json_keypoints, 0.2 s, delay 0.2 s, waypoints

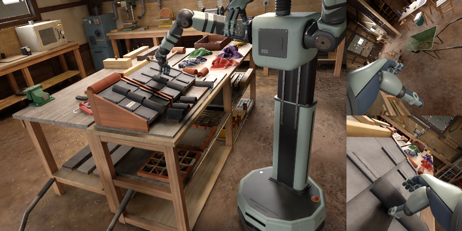R 266 -707 985, 12 -30 -95, -90 -44 2, 65, tips 13 1 104, 18 78 106, 4 78 105, -10 78 102. L 518 118 1353, 0 0 -100, -100 0 0, 81, tips 13 10 103, 18 -89 104, 3 -89 105, -11 -90 102. Base. Camera 1214 681 1516, -52 -73 -44, -77 63 -14
{"right": {"points": [251.6, -671.4, 1098.8, 304.1, -688.5, 984.1, 227.9, -725.5, 986.1], "thumb": [12.6, 0.6, 104.3], "index": [17.9, 78.1, 105.5], "middle": [3.6, 77.7, 105.5], "ring": [-10.1, 78.3, 102.3]}, "left": {"points": [518.6, 117.7, 1472.9, 468.1, 117.9, 1353.0, 568.7, 117.9, 1352.9], "thumb": [12.6, 10.3, 103.3], "index": [17.7, -89.0, 104.3], "middle": [3.4, -89.5, 105.3], "ring": [-10.6, -90.1, 102.1]}, "base": [0.0, 0.0, 0.000]}

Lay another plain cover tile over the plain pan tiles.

{"right": {"points": [241.2, -556.2, 1090.9, 280.4, -557.5, 969.7, 203.2, -593.2, 975.1], "thumb": [12.7, 0.7, 105.0], "index": [17.9, 77.6, 105.6], "middle": [3.6, 77.3, 105.5], "ring": [-10.1, 77.9, 102.3]}, "left": {"points": [518.2, 117.7, 1472.4, 467.9, 117.7, 1352.4, 568.5, 117.7, 1352.4]}, "base": [0.1, 0.0, 0.000]}
